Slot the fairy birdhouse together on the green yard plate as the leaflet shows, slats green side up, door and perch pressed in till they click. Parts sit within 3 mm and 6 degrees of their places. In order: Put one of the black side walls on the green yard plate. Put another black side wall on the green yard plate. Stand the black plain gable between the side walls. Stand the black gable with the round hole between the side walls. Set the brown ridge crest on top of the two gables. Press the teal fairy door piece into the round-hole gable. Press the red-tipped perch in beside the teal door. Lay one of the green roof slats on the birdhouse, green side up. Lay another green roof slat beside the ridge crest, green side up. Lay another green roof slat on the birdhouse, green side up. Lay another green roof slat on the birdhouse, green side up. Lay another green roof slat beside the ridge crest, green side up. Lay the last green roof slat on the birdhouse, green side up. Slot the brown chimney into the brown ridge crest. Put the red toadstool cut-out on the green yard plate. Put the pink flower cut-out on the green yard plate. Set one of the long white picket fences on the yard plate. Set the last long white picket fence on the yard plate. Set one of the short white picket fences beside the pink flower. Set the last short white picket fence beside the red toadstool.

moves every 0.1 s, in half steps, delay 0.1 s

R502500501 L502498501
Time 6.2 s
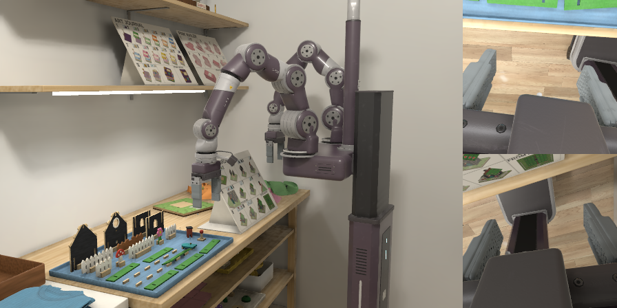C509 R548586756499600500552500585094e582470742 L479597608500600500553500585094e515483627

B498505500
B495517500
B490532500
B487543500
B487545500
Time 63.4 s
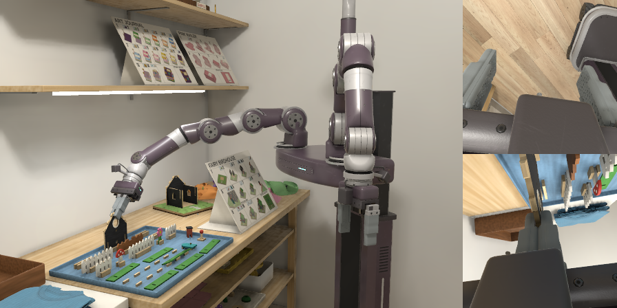C509 R400614633470571436591500458005e479546683 L573597520500600500466500594094e581483560

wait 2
R504492503
R504484503
R502472500
R504462501
R511452498500498500500
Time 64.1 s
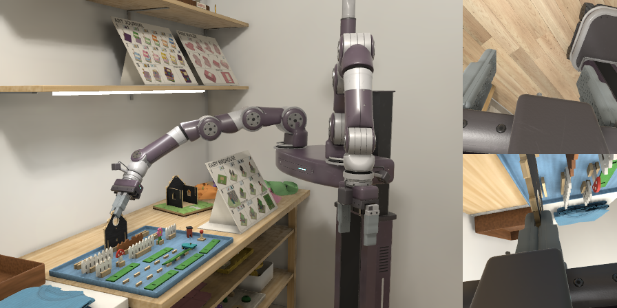C509 R400611633470571436591500458005e479540683 L573597520500600500466500594094e581483560

R520444491500494500500
R540434478502488498500
R560428467502482498500
R578434456502478498500
R589448448502474498500
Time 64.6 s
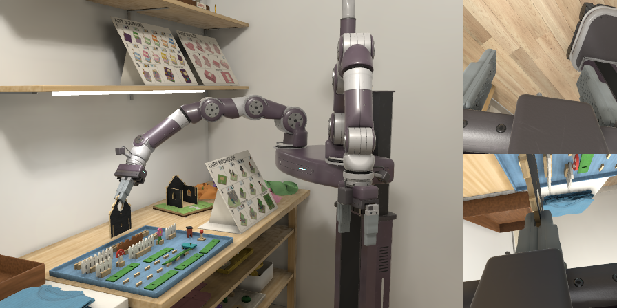C509 R407597628474571435593501464005e482523680 L573597520500600500466500594094e581483560

R596458445502470498500
R596466443500470498500
R599468441500470498500
R598470443498470498500
R591468448498474498500
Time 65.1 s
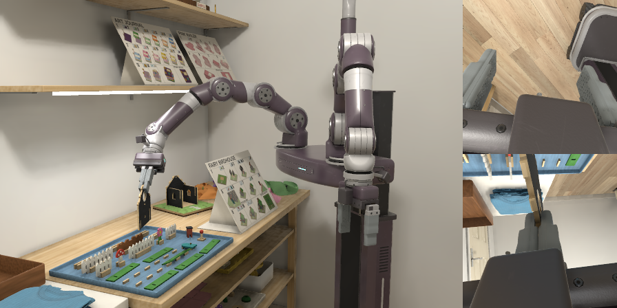C509 R431587614490573432599501488005e490506673 L573598520500600500466500594094e581483560

R580468454496480497500
R565470464498484500500
R549476473498488500500
R527486486
hold
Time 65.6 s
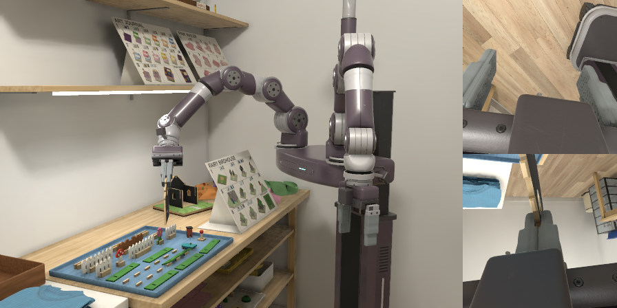C509 R450579602503572430600501505005e498497668 L573598520500600500466500594094e581483560

R502498502
hold
hold
B499498494
B498496484
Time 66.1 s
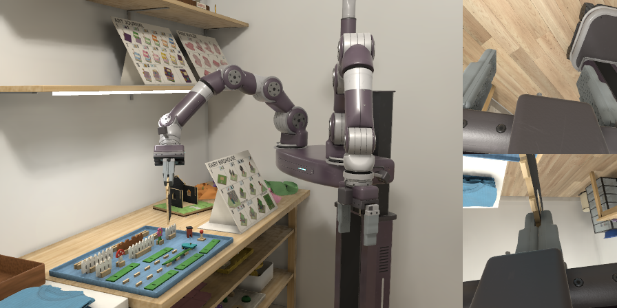C509 R450579601503571430600500505005e498497668 L573598520500600500466500594094e581483560

B497493472
R501498506 B495490461
B493486450
B492484441
B491482433
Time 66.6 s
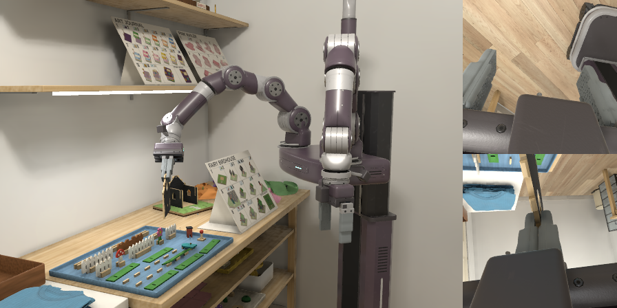C509 R445579626494572430600500492005e502497689 L555598529500600500479500598094e567483569

B490481427
B490479422
B489479420
B489478418
B489478418
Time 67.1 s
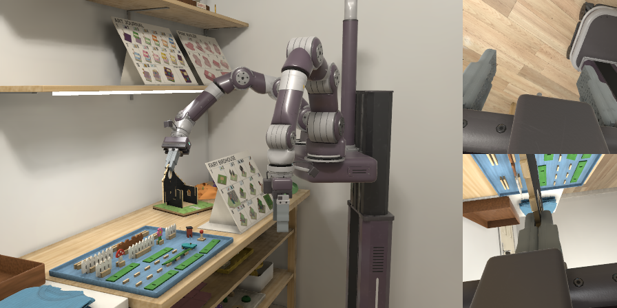C509 R443579677475571434594500465005e516497723 L524598554501600500507500600094e545483590

B489479421
B489480425
B490482431
B492484439
B493486448
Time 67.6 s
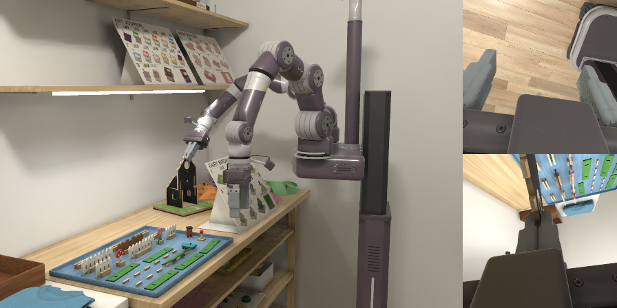C509 R455579723460571443582500443005e534497746 L502597583501600500531500595094e533483610

B495489457
B496492468
B498495481
B500497493
B509493499
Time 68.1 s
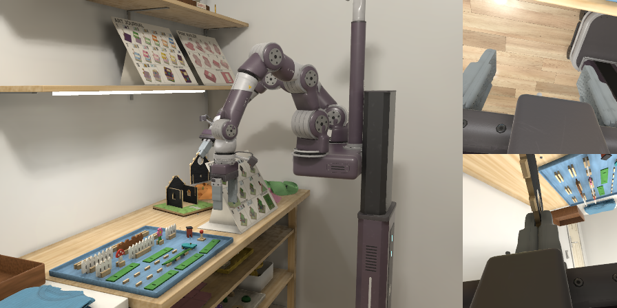C509 R466579747452571449573500432005e547497759 L493597602500600500544500590094e527483625

B522485501
B534476501
B539472500
B538473500
B530479500
